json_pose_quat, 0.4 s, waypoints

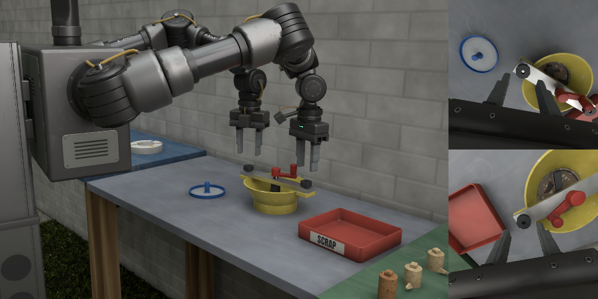R 617 -184 151, 0 0 -100, 1 100 0, 46. L 562 22 152, 0 0 -100, 56 -83 0, 46. Base. Camera -201 -1178 508, 48 84 -24, 87 -49 0
{"right": {"position": [0.617, -0.184, 0.151], "rotation": [0.000, 0.006, 1.000, 0.000], "gripper": 0.046}, "left": {"position": [0.562, 0.022, 0.152], "rotation": [0.000, -0.956, -0.295, 0.001], "gripper": 0.046}, "base": [0.000, 0.000, 0.000]}

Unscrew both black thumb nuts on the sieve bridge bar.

{"right": {"position": [0.618, -0.184, 0.101], "rotation": [0.000, 0.028, 1.000, 0.001]}, "left": {"position": [0.564, 0.024, 0.101], "rotation": [0.000, -0.959, -0.282, 0.001]}}
